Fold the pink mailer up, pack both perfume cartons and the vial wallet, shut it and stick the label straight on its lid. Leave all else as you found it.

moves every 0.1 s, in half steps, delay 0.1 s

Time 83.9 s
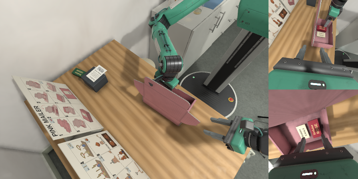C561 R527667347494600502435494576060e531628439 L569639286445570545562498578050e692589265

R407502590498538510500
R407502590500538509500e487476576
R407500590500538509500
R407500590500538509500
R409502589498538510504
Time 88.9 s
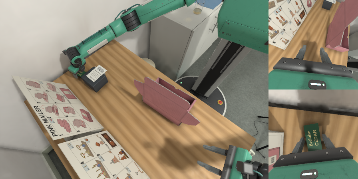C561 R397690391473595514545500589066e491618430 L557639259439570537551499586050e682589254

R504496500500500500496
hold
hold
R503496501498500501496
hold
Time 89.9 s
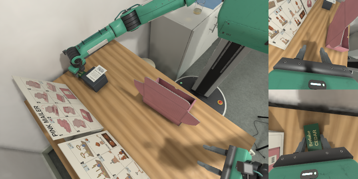C561 R397689391472595514545500589050e491618430 L557639259439570537551499586050e682589254

hold
R503498501500500500496
R504498500500500500505
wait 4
R503462501
R504426500
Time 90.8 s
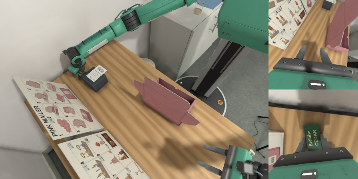C561 R397689391473595514545500589050e491617431 L557639259439570537551499586050e682589254

R511410503
R523414506
R539418510e497472555
R547426509
R535454507
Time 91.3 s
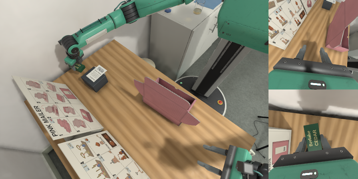C561 R402667392472595514545500589050e490610446 L557639259439570537551499586050e682589254

R514482502
R504496498
hold
hold
hold
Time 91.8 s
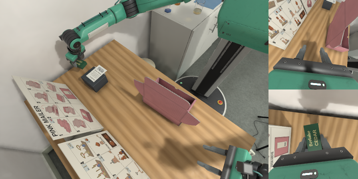C561 R405664393473595514545500589050e490609447 L557639259439570537551499586050e682589254

R505492502
hold
hold
hold
B497502498
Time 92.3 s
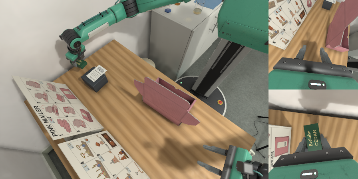C561 R405663393473595514545500589050e490609448 L557639259439570537551499586050e682589254

B486507491
B472515481
B461522473
B455525470
B454525470
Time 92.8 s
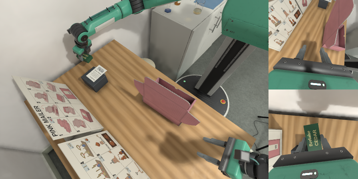C561 R418663414474595516551500586050e510608467 L561639272442570541557499582050e687589259

B460522473
B471516480
B486508490
hold
hold
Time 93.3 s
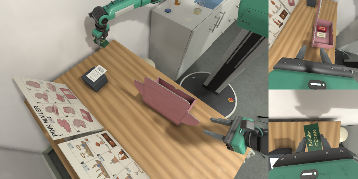C561 R436663438474595517557500582050e527609480 L569639285445570545562499578050e690589264

hold
hold
hold
hold
hold
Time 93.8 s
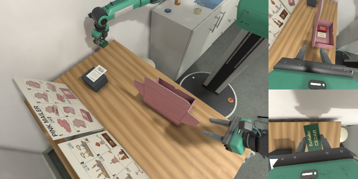C561 R436663438475595518557500582050e527609481 L568639285445570545562499578050e691589263

hold
hold
R543496465500486500500
R582496427500472500500
R597498412501466502500
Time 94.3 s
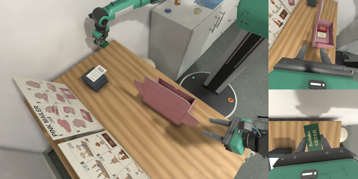C561 R441664432474595516551500586050e529610484 L568639285445570545562499578050e691589263

R596498411500466500500
R596500411499466498500
R596500411499466498500e502514490
R596500411500466500500e500518482
R597500412500468500500e499522476
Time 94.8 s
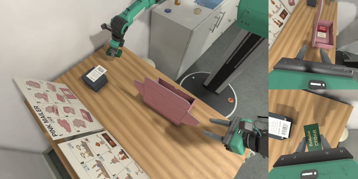C561 R466664408470595507522500598050e530613485 L568639285445570545562499578050e691589263

R597500412500466500500e498524470
R596498411500466500500
R594498412500466500500
R595500413500466500500
R595500413499468498500
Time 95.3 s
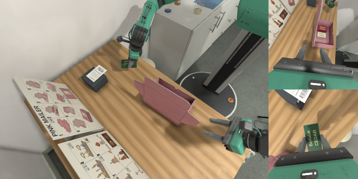C561 R491664384469595497490500600050e530620475 L568639285445570545562499578050e691589263

R594498412500468500500
R594498412500466500500
R595500413500466500500e501528428
R597500412500466500500e504526424
R595500413500466500500e508526419
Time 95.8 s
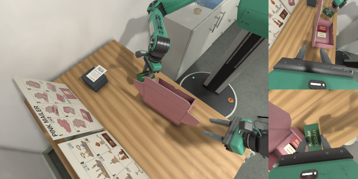C561 R516665360471595488460500592050e531629457 L568639285445570545562499578050e691589263

R595500413499468498500e511526416
R595500413499468498500e515522414
R595498413500466500500
R596498415500466500500
R596500415500466500500
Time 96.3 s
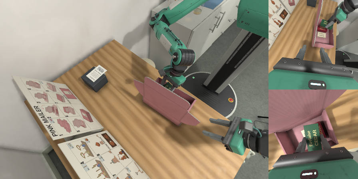C561 R541665336477595480433500575050e535634434 L568639285445570545562499578050e691589263

R590500421498468501500
R556498451498480501500
R520498486
R501498502499500498500
hold
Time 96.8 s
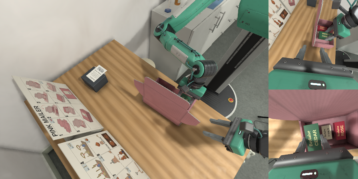C561 R556665322481595476421500561050e539636422 L568639285445570545562499578050e691589263

hold
hold
hold
hold
hold
